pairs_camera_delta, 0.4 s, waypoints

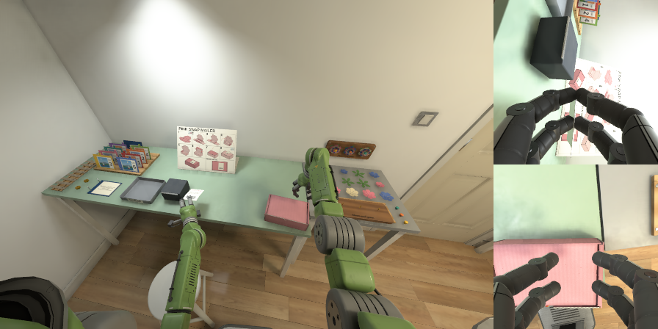R 285 146 831, 3 69 73, 96 18 -20, 36, tips 19 -26 147, 18 26 147, -18 26 147, -18 -26 147. L -305 183 834, -40 -43 81, -7 -87 -49, 0, tips 18 6 146, 18 -7 146, -18 -8 147, -18 5 147. Base. Camera 810, 0 -75 -66

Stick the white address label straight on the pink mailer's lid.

R: position x=+0 y=+0 z=+0 grip=-1 index index_x=+0 index_y=+0 index_z=+0 middle middle_x=+0 middle_y=+0 middle_z=+0 ring ring_x=+0 ring_y=+0 ring_z=+0 | L: position x=+113 y=+4 z=-12 rotation rx=-1.5 ry=+0.8 rz=+1.4 thumb thumb_x=+0 thumb_y=-2 thumb_z=-1 index index_x=+0 index_y=+4 index_z=-1 middle middle_x=+0 middle_y=+6 middle_z=-3 ring ring_x=+0 ring_y=-5 ring_z=-2 | base forward=+0 left=+0 turn_left=+0.0
